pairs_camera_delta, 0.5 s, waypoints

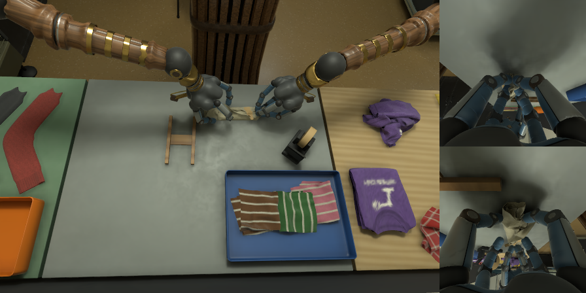R 1 -134 884, 42 34 84, 64 -76 -1, 66, tips 0 -42 179, 43 0 179, 0 44 179, -44 0 179. L 159 -137 896, -60 35 72, 63 76 16, 4, tips 0 12 179, 13 -1 180, -1 -11 181, -13 -1 180. Base. Camera 800, 7 -37 -93

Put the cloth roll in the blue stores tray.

R: position x=-5 y=+1 z=+3 rotation rx=+0.1 ry=+0.0 rz=+0.0 grip=-17 thumb thumb_x=+0 thumb_y=+9 thumb_z=+0 index index_x=-9 index_y=+0 index_z=+0 middle middle_x=+0 middle_y=-9 middle_z=+0 ring ring_x=+9 ring_y=+0 ring_z=+0 | L: position x=+0 y=+0 z=+0 grip=-4 thumb thumb_x=+0 thumb_y=-25 thumb_z=-16 index index_x=-37 index_y=+1 index_z=-28 middle middle_x=+1 middle_y=+38 middle_z=-30 ring ring_x=+39 ring_y=+1 ring_z=-29 | base forward=+0 left=+0 turn_left=+0.0
